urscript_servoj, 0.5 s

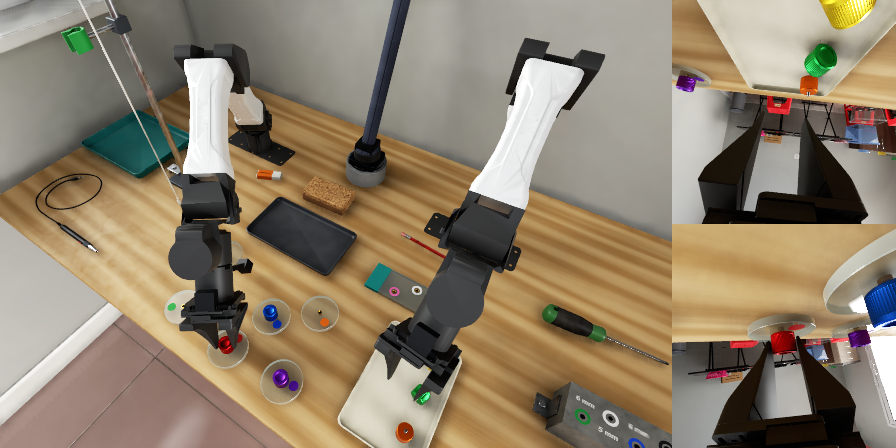R joints 35 37 86 11 91 0, 520 19 25, 59 40 -70, -56 83 -1, 28. L joints -3 -6 130 11 85 -8, 433 309 81, 72 -6 -70, 11 99 4, 42. Camera 618 312 634, -53 -35 -77, -54 84 -1
servoj([0.6089, 0.6538, 1.5075, 0.1908, 1.5808, 0.0025]) # right
rq_move(161) # right
servoj([-0.0491, -0.1107, 2.2646, 0.1907, 1.4797, -0.1417]) # left
rq_move(112) # left

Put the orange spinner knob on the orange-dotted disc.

servoj([0.6133, 0.6118, 1.5439, 0.2124, 1.5868, 0.0025]) # right
rq_move(113) # right
servoj([-0.0834, -0.0224, 2.1889, 0.2440, 1.5875, 0.0234]) # left
